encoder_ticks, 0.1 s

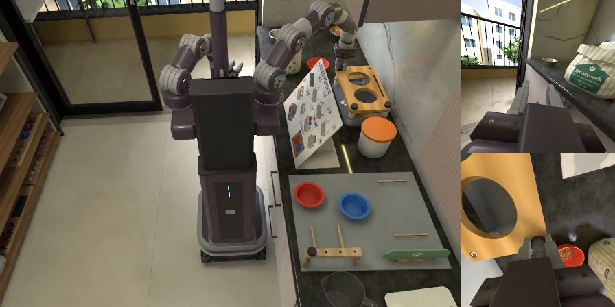R joints 53 43 20 66 0 51 131, 362 -585 127, -1 0 -100, 6 100 0, 28. L joints -30 67 39 76 1 -92 0, 530 -78 52, 88 -48 0, -48 -88 0, 36. Torso joints 766. Base. Camera -1107 -26 1260, 64 1 -77, -4 -100 -4
2648,2534,2278,2803,2045,2628,3536,28,1707,2805,2496,2911,2061,1003,2046,36,766,0,0,2048

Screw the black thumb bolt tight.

2647,2533,2278,2803,2045,2630,3537,38,1707,2805,2497,2911,2061,1003,2046,36,766,0,0,2048
